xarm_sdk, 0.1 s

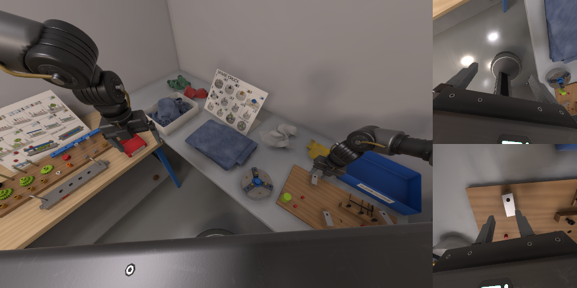R 403 -525 90, 0 0 -100, -51 -86 0, 44. L 431 237 369, 0 0 -100, 22 -97 0, 110. Base. Camera 124 -5 762, 60 -3 -80, -6 -100 0
right.set_servo_cartesian([402.8, -525.2, 90.0, -180.0, 0.3, -30.9])
right.set_gripper_position(338)
left.set_servo_cartesian([430.6, 237.4, 369.3, 179.8, 0.1, 12.9])
left.set_gripper_position(850)
base.move(0.0, 0.0, 0.0)

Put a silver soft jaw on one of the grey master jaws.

right.set_servo_cartesian([401.2, -539.2, 79.8, -180.1, 0.1, -30.9])
left.set_servo_cartesian([431.0, 238.1, 369.0, 179.8, 0.1, 12.9])
